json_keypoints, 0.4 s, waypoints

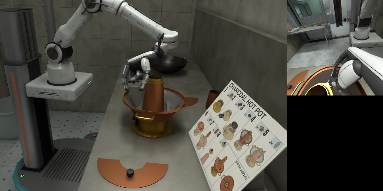R 539 -239 187, 0 -68 -74, -98 13 -12, 29, tips 21 32 177, 21 101 178, 9 63 91, -15 60 81, -31 59 74. Base. Camera 722 -1215 593, -13 90 -41, 99 16 4
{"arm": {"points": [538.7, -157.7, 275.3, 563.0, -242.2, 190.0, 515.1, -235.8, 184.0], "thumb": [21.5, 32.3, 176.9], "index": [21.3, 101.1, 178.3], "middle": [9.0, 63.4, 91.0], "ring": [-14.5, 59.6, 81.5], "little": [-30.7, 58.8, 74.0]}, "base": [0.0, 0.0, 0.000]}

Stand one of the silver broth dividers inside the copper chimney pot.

{"arm": {"points": [538.2, -158.2, 274.3, 554.5, -241.4, 187.6, 521.6, -237.0, 183.7], "thumb": [22.0, 36.2, 176.4], "index": [21.3, 97.6, 177.8], "middle": [9.1, 62.9, 91.3], "ring": [-14.8, 60.0, 81.0], "little": [-30.0, 58.4, 74.5]}}
